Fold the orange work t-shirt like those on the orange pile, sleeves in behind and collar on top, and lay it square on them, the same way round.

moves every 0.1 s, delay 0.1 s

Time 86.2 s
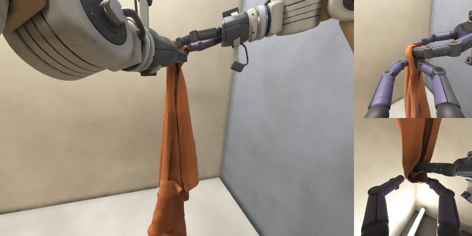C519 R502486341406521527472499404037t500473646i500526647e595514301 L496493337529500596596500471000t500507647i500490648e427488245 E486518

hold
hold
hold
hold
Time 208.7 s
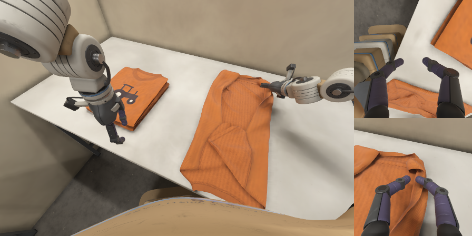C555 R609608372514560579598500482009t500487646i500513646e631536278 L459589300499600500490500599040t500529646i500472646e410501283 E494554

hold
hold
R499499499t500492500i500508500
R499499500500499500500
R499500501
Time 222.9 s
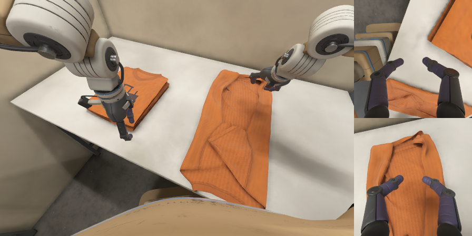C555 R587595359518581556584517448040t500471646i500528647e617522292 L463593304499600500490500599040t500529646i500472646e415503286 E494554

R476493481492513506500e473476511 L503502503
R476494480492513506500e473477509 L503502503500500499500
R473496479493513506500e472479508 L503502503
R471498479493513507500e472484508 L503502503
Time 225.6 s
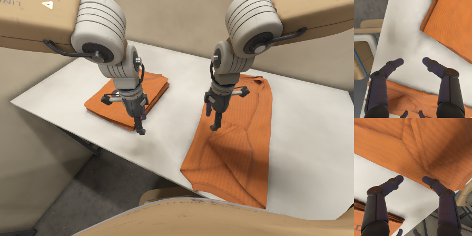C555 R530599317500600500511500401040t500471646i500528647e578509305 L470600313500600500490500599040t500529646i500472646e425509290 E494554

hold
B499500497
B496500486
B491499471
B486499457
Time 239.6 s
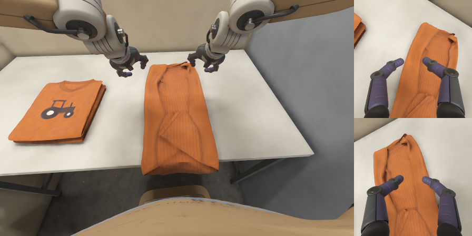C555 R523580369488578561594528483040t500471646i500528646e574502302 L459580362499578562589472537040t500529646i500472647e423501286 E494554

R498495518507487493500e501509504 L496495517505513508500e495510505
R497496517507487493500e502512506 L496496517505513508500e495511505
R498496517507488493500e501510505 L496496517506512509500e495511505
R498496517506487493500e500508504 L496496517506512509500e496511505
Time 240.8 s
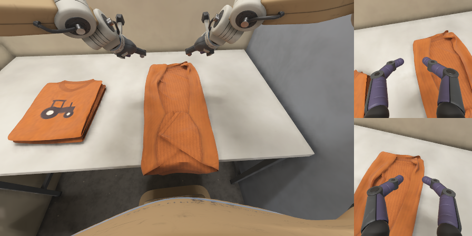C555 R520576389478568570595500530040t500471646i500528646e576509305 L455576382508568573600499490040t500529646i500472647e417510289 E494554

L500498498
hold
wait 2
R501499498
L501499498
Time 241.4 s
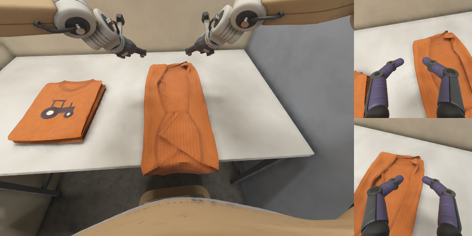C555 R520576389478568570595500530040t500471646i500528646e576510305 L456576382508567573600499490040t500529646i500472647e417510289 E494554

hold
hold
hold
R500501499 L499501499
R500507499500499500500e501515503 L500507499e500514503
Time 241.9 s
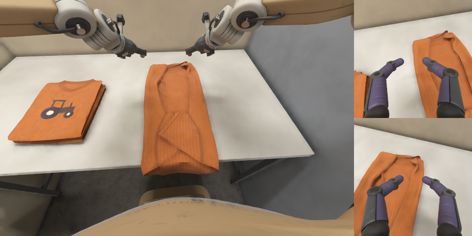C555 R521577389478568570595500530040t500471646i500528646e576510305 L456576382508567573600499490040t500529646i500472647e417510289 E494554

R500516498e503525504 L500516499e498524504
R501524498e503531505 L499523499e497529504
R500525499e501531505 L499525499e498529504
R500523499e501530505 L500524498e498529504
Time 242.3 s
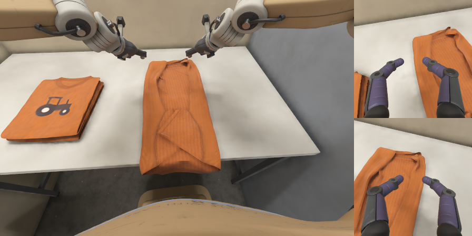C555 R521578388477568570595500531040t500471646i500528646e578511306 L456578381508568573600499490040t500529646i500472647e416511290 E494554

R500522498e501529504 L501522498e498528504
R500520498e500527504 L500519498e499526504
R500520499e500528504 L500520498e499527504
R500519499e501528504 L500519499e498527504
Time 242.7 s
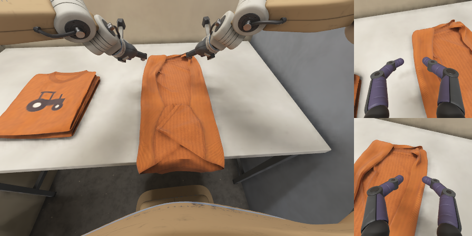C555 R521579386477568570595500531040t500471646i500528646e580513306 L456578380508567573600499490040t500529646i500472647e415513289 E494554

R500517498e501527504 L500517499e498525504
R500511498e501523503 L499511498e498522503
Re500515502 Le499514502
hold
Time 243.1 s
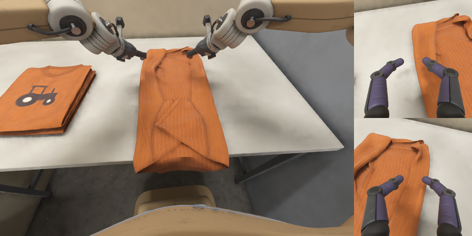C555 R521577385477568570595500531040t500471646i500528646e581515305 L456576378508568573600499490040t500529646i500472647e413514289 E494555

hold
hold
L500500499
R500499499
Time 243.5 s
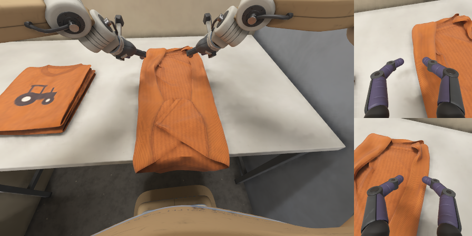C555 R521576385477568570595500531040t500471646i500528646e582516305 L456576378508567573600499490040t500529646i500472647e413514289 E494554

B505498499
B514495499
B523492499
B530489500
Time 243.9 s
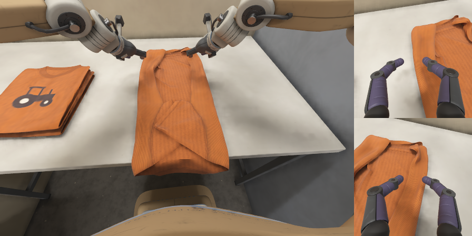C555 R521576385477567570595500531040t500471646i500528646e581516305 L456576379508567574600499490040t500529646i500472647e413515288 E494555

B533488499
B533488499
B528490499
B521493500
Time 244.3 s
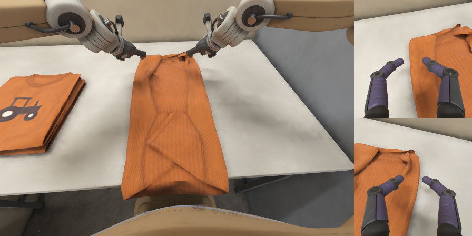C555 R521576385477568570595500531040t500471646i500528646e581516303 L456576378508568573600499490040t500529646i500472647e413514287 E494554

B510496500
hold
hold
hold
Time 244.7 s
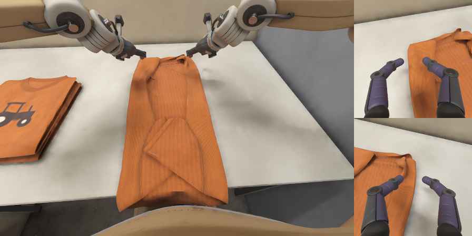C555 R521576384477568570595500531040t500471646i500528646e582515305 L456576378508567573600499490040t500529646i500472647e413514288 E494554

hold
hold
hold
hold
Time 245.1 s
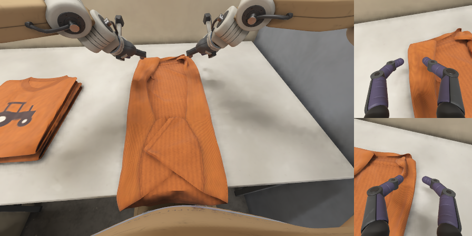C555 R521576385477568570595500531040t500471646i500528646e582516305 L456576378508567573600499490040t500529646i500472647e413514289 E494554

R499500501t500502500i500498500 L500500501t500499500i500501500
R498502505500500501500t500505499i500493499 L500502504500499499500
R497504508500501502500t500501500i500499500 L500504507
R496504510500501502500i500501500 L500505509500499498500
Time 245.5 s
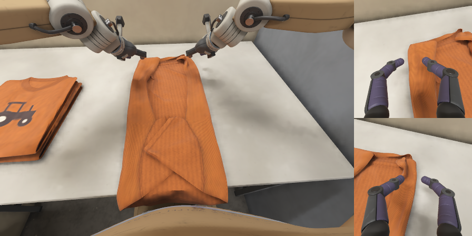C555 R521577386476568570595501531033t500474646i500524646e581516306 L456577380508568573600498491038t500528646i500473646e414515289 E494554

R495506512500501502500 L500506512500499498500
R494507513499501502500 L500507513500499497500
R494507514499501503500 L500507514501499497500
R494508514500501503500 L500508514501499497500
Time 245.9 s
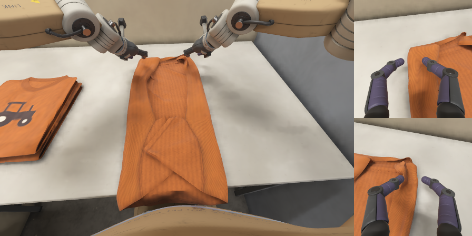C555 R519580391476568570595504530037t500473646i500526646e576520307 L456580385509568573600496492038t500528646i500473646e417519291 E494554

R495508514500502503500 L500509514500499498500
R495509513 L500509512500499498500
R496508512 L499508511
R496508510501500501500 L500509510501499499500
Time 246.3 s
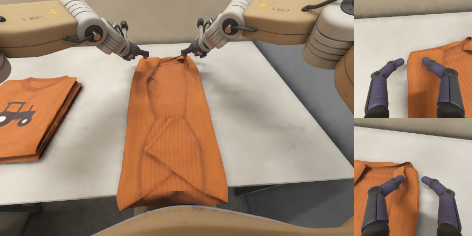C555 R516585399475568569596508528037t500473646i500526646e570525308 L456585392510567573599492494038t500528646i500473646e421524293 E494554

R497508507 L500508507
R499506505 L500506505
R499505503 L500504503
R499503502 L500504502
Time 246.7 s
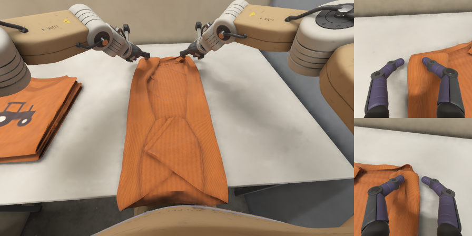C555 R515588402474567569596509528037t500473646i500526646e566529309 L456588395510567574599491494038t500528646i500473646e426528294 E494554

hold
L500499498500500500500
R501499498
hold
hold
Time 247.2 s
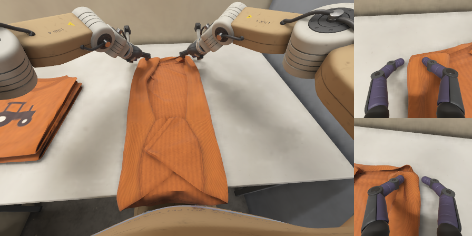C555 R515589403474567570596508528037t500473646i500526646e564530309 L456589396510567574599491494038t500528646i500473646e427530294 E494554

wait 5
L499499497
L499501497
L499502498
L499502498
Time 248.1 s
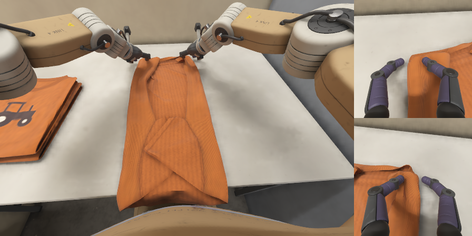C555 R515589403474567570596508528037t500473646i500526646e564530309 L456590396510567574599491495038t500528646i500473646e427530294 E494554

L500502497
L500502497
L500502498
L500501498
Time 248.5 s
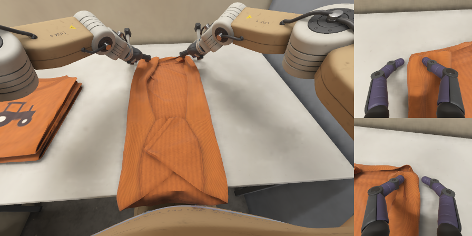C555 R515589403474567570596508528037t500473646i500526646e564530309 L456591396510567574599491495038t500528646i500473646e427531294 E494554

L500501497
L499502497
L499502498
L500502498
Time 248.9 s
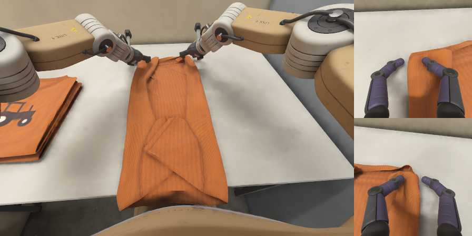C555 R515589403474567570596508528037t500473646i500526646e564530309 L456593396510567574599491495038t500528646i500473646e427532294 E494554

L500502498
L499502497t500500499
L500498498500500500500
L500498498
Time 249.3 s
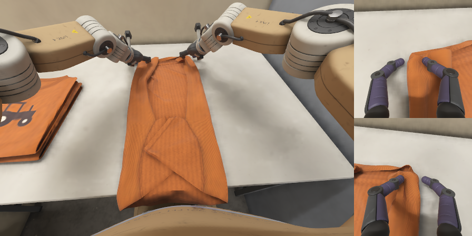C555 R515589403474567570596508528037t500473646i500526646e564530309 L456593396510566574599491494038t500528646i500474646e427532294 E494554

Li500499500
hold
hold
Lt500500501
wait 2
R501500498
R501502498
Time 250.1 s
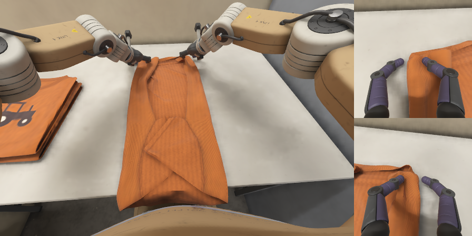C555 R515589403474567570596508528037t500473646i500526646e564530309 L456593396510567574599491495038t500528646i500473646e427532294 E494554

R500502498
R500502498
R500502497
R501502497
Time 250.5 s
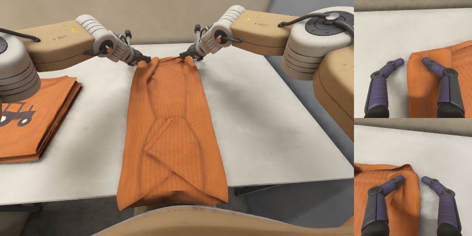C555 R515591403474567570596508528037t500473646i500526646e564531309 L456593396510567574599491495038t500528646i500473646e427532294 E494554

R501501498
R500501498
R500502498
R501502498
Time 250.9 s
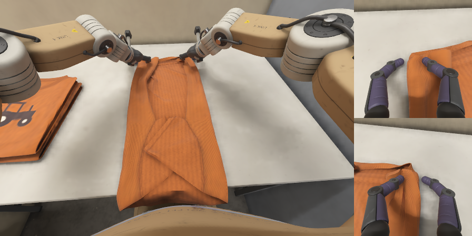C555 R515592403474567570596509528037t500473646i500526646e564532309 L456593396510567574599491495038t500528646i500473646e427532294 E494554

R501502498
R501502498t500499500
R500504497
R500498498
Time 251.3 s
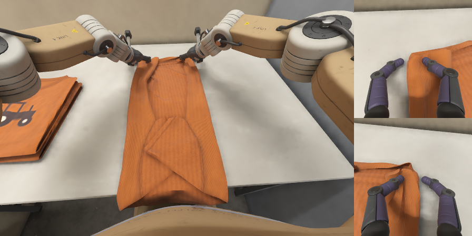C555 R515593404474566570596508528037t500473646i500526646e564533309 L456593396510567574599491495039t500528646i500473646e427532295 E494554

Ri500502501
hold
Ri500501500
hold
hold
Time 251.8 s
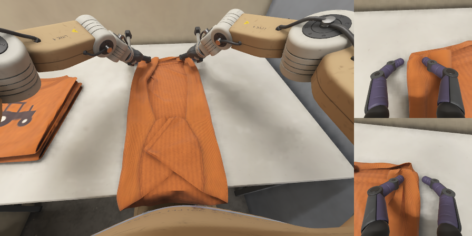C555 R515593403474567570596508528038t500472646i500527646e564532309 L456593396510567574599491495038t500528646i500473646e427532294 E494554

R500500497
R500501497 L500500498t500499500
Rt500507499i500489498 Lt500493498i500509498
Rt500517495i500475492 Lt500498500i500503500
R500501498t500527489i500462482 Lt500491498i500512497
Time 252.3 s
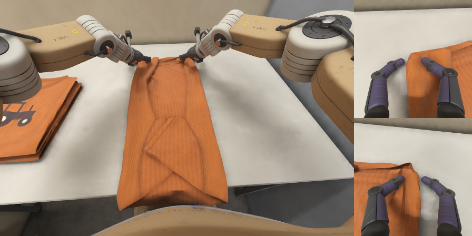C555 R515593403474567570596508528031t500475645i500523646e564532309 L456593396510567574599491494032t500525645i500476646e427532294 E494554

Rt500496501i500507502 Lt500501501i500498501
Rt500494504i500510506 Lt500496499i500505499
R500499498t500497503i500505505 L500499498t500485495i500519493
Rt500508499i500488497 Lt500473488i500536481
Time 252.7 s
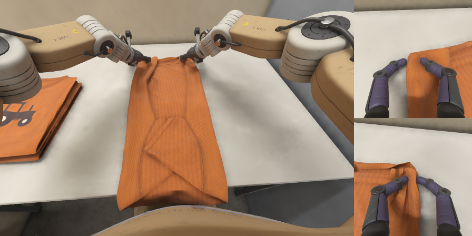C555 R515593403474567570596509528017t500482644i500516645e563533309 L456593396510567574599491495025t500522645i500481645e427532294 E494554

R499500498t500515494i500477489 L500499498t500469483i500541473
Rt500512495i500482492 Lt500479490i500526485
R500500497t500510497i500488495 Lt500481491i500524487
Rt500508498i500490497 L500498498
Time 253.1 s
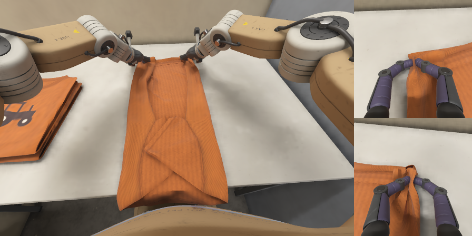C555 R514593403474567570596509528001t500488643i500506642e563533309 L457593396510567574599491494000t500511642i500495640e428532294 E494554

Rt500516493i500479489 L501499498t500475486i500531479
R500500498t500523487i500470480 L501499498t500473484i500533477
Rt500521489i500472483
Rt500519491i500475486 Lt500473484
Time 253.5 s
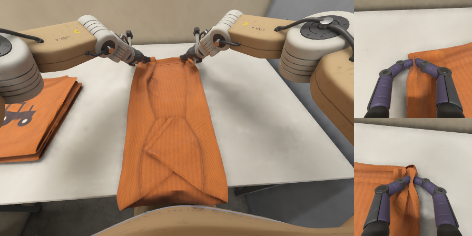C555 R514593403474567570596509528000t500489644i500506643e563533309 L457593396510567574599491495000t500511643i500495641e428533295 E494554

Rt500522489i500471482
R500500498t500528483i500464473 Li500534476
Rt500529482i500462471 L501499498
R499500497 Lt500472483
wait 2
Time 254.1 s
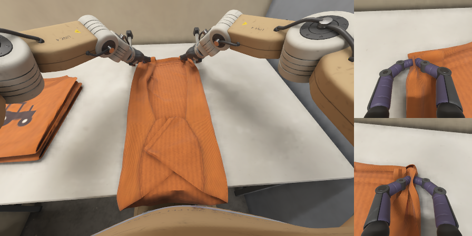C555 R514593403474567570596509527000t500489644i500506643e563533309 L457593396510567574599491495000t500511643i500495641e428533295 E494554

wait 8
R500498497 L500497497
R500496497 L500495497
R500493496 L500492496i500535475
R500489494 L500488494
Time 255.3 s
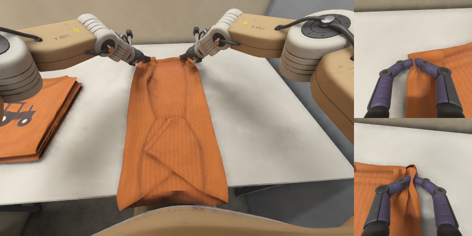C555 R514592403474567570596509528000t500489644i500506643e563532309 L457592396510567574599491495000t500511643i500495641e428532294 E494554

R501485493 L500485493
R501484493 L501485492
R501484493 L501484493
R501484493 L500484493
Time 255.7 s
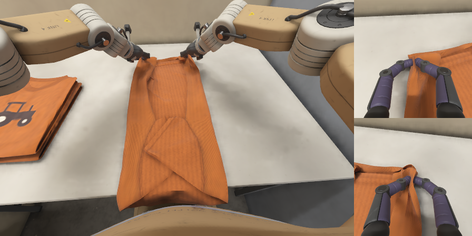C555 R514587401474567570596508528000t500489644i500506643e566528309 L458587394510567574599491495000t500511643i500495641e425528294 E494554

R501485493499501500500 L500485493
R501487494 L500487493
R500491495 L500490495
R500494497 L500494497
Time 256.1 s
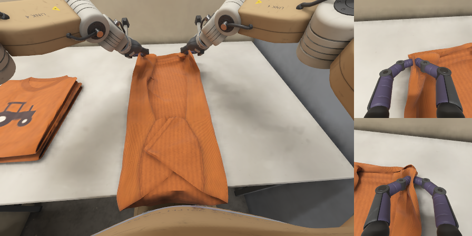C555 R514582399475567569596509527000t500489644i500506643e567524308 L458581392510567574599491495000t500511643i500495641e423524293 E494554

R500497497
R500498498 L500498498
hold
hold
hold
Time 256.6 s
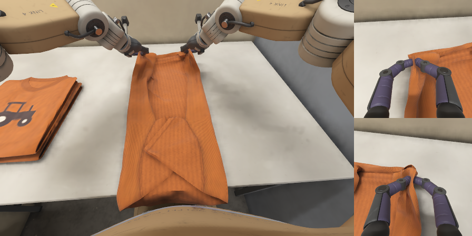C555 R514581399475567569596509527000t500489644i500506643e567523308 L458581392510567574599491495000t500511643i500495641e423523293 E494554

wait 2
R501496496502500500500 L500496496501500500500
R501494494503500501500 L500494494502500500500
R501491493504500501500 L500491493504500501500
R501490492505500500500 L500490492505500501500
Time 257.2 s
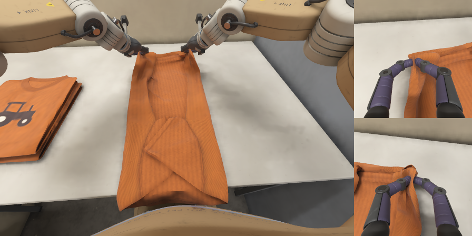C555 R514580397474565571596509527000t500489644i500506643e570523308 L458579391510565575599491494000t500511643i500495641e422522292 E494554

R501488491506500500500 L501489491505500501500
R501487489506500501500 L501487489506500500500
R502486489507500501500 L501486489507500501500
R502486488508500501500 L500486488508500501500
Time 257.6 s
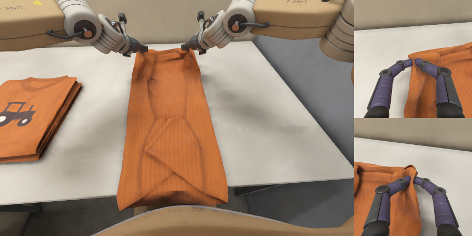C555 R514575394474559577596507528000t500489644i500506643e575521307 L458575387509559580600493494000t500511643i500495641e417519291 E494554

R502487488508500501500 L501486488508500501500
R502487487508500500500 L501487487508499501500
R502488486508500500500 L501488486508499501500
R501489484508501500500 L501489485508499501500
